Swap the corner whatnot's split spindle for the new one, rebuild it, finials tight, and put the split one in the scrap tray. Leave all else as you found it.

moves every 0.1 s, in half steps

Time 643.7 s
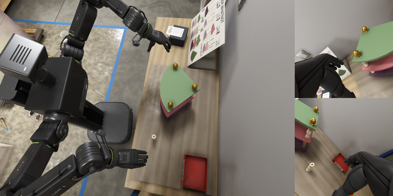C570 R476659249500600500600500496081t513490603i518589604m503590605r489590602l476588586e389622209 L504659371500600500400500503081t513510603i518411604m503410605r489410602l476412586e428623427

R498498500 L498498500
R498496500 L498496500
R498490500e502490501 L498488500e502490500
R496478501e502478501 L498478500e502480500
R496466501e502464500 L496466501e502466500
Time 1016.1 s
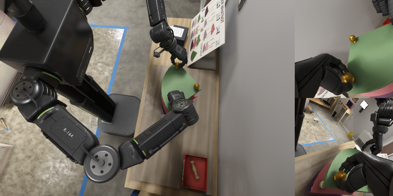C570 R518670304500600499483501598020t512522604i520554605m505554605r492534551l483533546e462612242 L528670357500600500405499532020t513478604i520445605m505447605r492466552l483467547e487604436

R499498504502624499500e458450454 L498500499498624501500t500492498i499506499r500500498l500500498e486460518
R499498504504620499500 L499498498496620499500t500491498i499507498r500500498
R499498504504614499500m500496499r500501498l500501498e483446484 L504498499495614497500t500490498m500505498r500500498l500500498
R499498504504614499500e489486491 L504498499495614497500t501490498m500506498r500500498e514526482
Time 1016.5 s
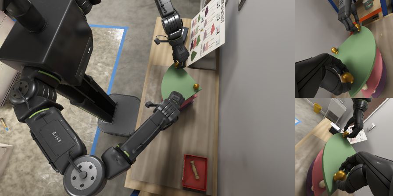C570 R518670304500600498548502588019t512522604i521554605m505554605r492534549l482534544e456604236 L527670356499600502447498585020t512477604i520445606m505446605r492466550l482467545e486600439

R497498505504622499500 L502498499496622499500l500499498
R499498504504632499500 L498498499496632501500r499499499
R503498503503644497500t504513497i499495499m501495498r499501499l500501500 L496498499496644501500e539556425
R505496503503642495500e549524549 L494496500496642501500i498509498m500503499l500499499
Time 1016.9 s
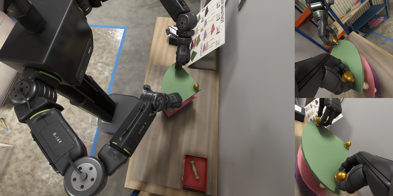C570 R518670305499600500595501530019t510522604i520554605m505555605r492535548l482535543e456607236 L528670356500600502521498598019t513477604i521444606m505447605r492466548l482466543e489608433

R502496501501606496500e547508549 L494496502496606501500
R499496502499554496500t504510498i499496499m500496498e530492531 L495498504496552501500t500493498i499507498r500499499
R496498501498480499500t501504500i500499500m500499500 L495498505498478501500t500497499i500502499m500501499r500499500
R494498500498418501500t499500500i500501500m500501500 L495498505500416500500t501500500i501499500m500499500r500501500l500501501
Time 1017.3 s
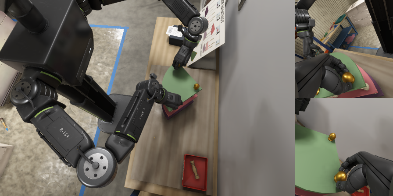C570 R518670305501600501600499490020t510522604i520553605m505555605r491535547l482535543e461607241 L528670356500600500557500582020t512478604i520444605m505447605r491465547l482465543e493610425

R492500500498380501500t500499500i500502500m500501500e459466459 L496496507500378500500t501501500i500498500m500499500r500501501e465470581
R494500500500366500500t500499500i500502500m500502500 L496496507500364500500t501502500i500498500m500499500
R496498499499372498500t500497500i500502500m500502500 L497496505498370501500t501503500i500498500m500499500
R501496498501384498500t500494500i500506500m500505500r500500501l500499501 L497498503496380499500t500506500i500495499m500494499r500500501
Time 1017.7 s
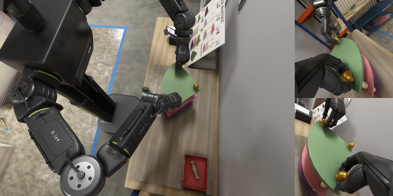C570 R517671305499600499584502555025t510520605i521556605m505559606r491535547l482535543e455601236 L528670357500600502494498600025t513479604i521440606m505443605r492466548l482466544e487604437

R505494496501392496500t501493500i500509500m500508499l500498502e502524501 L494498500496388499500t500507500i499493499m500490499r500500503l501501502e487446514
R504496499501390498500t502495500m500508499r500499505l501498505 L491496498496390501500m501490499l501501504e491488513
R500496500501384498500i499504500m500504500r500499503l500499503 L493496496496384501500i499497500m501495500
R496498501504372499500t502503500i499497500m500496500 L497494497498374499500t500497500i499501500m500501500r500500505l500500505
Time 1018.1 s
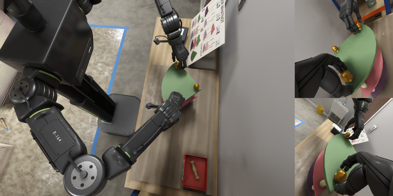C570 R518670304500600498537502593039t511514605i520565605m506567605r491535551l482533547e457606237 L527671357498600502437497578040t512486604i520433605m505433604r492466551l482467547e485600439

R497498503504364501500r501498503l500500501 L501494498498364494500t501491499i499504500m500505500r500500503l500500502
R497498505504380501500t501506500i500495500m500496500r500499504l501499503 L504494499498380494500t500495500i500504500m500503500r500500503l500500502
R497496505504420501500t501505500i500495500m500495500r500500504 L501496498498418494500t500496500i500504500m500504500e525514456
R496498501502458499500t500504500i500495500m500495500 L500496500t500498501i500504501m500504501r500500501
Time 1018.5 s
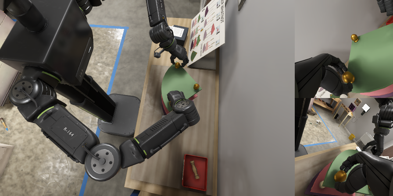C570 R518670304500600500478500598030t512518605i520560605m505562605r492533554l482533549e464613245 L528670357499600500404499528030t513480604i520437605m505437604r492466555l482467549e489604434

Rt500504500i500495500m500495500 Li500504501
Rt500504500i500495500m500495500 L496496499500496500500t500502500i500505500m500504500
R496498501t500502500i500495500m500495500 Li500507500m500505500
Rt500499500i500499500m500497500 Li500507500m500505500
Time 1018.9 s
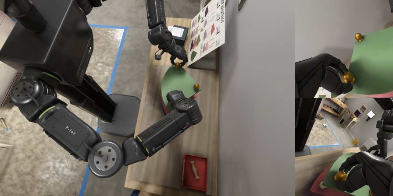C570 R518670304501600501467500594022t512521605i520555606m505556606r491534555l482532550e465614247 L528670357500600500401500517025t513480604i520443606m505443605r492466555l482467550e489604433

Rt501506499i500498499m500499499 Li500501500m500505500
Rt501511497i499496498m500497498r500500498l500501499 Li500500499m500505500
Rt501515496i499494498m500496498l501500498 L496500501m500505500
Rt501513496r500500497 Lt500498500i500504499m500501500
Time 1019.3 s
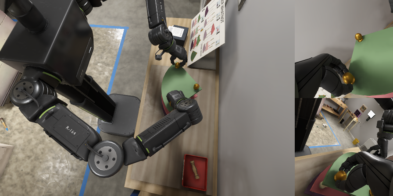C570 R518670304501600500467500594020t513522604i520555605m506555605r492534554l482533549e465614247 L528670357500600500401500517024t512482604i520444605m505447606r492466555l482467550e489604433

Rt501512497i499493498m499495498l501500498 Lt501494499i500506499m500502498r500500499l500500499
Rr500500498l501500498 Lt501489498i499508499m500504498r500500497l501500498
Rr500500498 Lt501489497i499508498m500505497
R496498501500526500500r500500498l500500498 L496500499500524500500t501489498i499509498m500506498l501500498
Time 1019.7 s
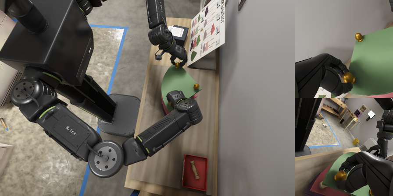C570 R518670304500600501467500594020t513523604i520555605m505555605r492534552l483533547e465614246 L528670357500600500401500517020t513479604i520445606m505448605r492466554l482467549e489604433

R497498503500570500500e468484459 L498500499500568500500r500500498l501500498
R497498503500606500500r500500498l500500498 L498500499500606500500r500500498
R497498505500624500500 L497500497500624500500r500500498l500500498e480466531
R499498504502624499500 L497500497498626499500r500500498l500500498
